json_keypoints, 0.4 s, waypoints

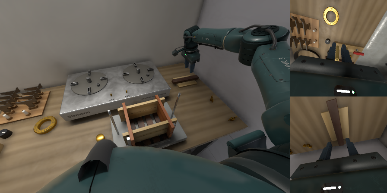R 591 -470 913, -1 -25 -97, 100 -1 0, 45. L 450 431 1037, 0 0 -100, -100 1 0, 18. Base. Head -18 48. Camera 105 -24 1315, 64 -21 -74, -31 -95 0
{"right": {"points": [591.4, -440.4, 1029.0, 558.2, -470.2, 913.0, 623.1, -470.6, 912.7]}, "left": {"points": [450.4, 430.5, 1157.2, 431.2, 430.9, 1037.2, 469.3, 430.6, 1037.2]}, "base": [0.0, 0.0, 0.000], "head": [-0.314, 0.837]}

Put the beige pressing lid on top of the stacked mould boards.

{"right": {"points": [593.2, -440.4, 946.1, 559.9, -470.3, 830.2, 624.8, -472.6, 830.2]}, "left": {"points": [450.0, 430.6, 1157.5, 430.7, 431.0, 1037.5, 468.9, 430.7, 1037.5]}}
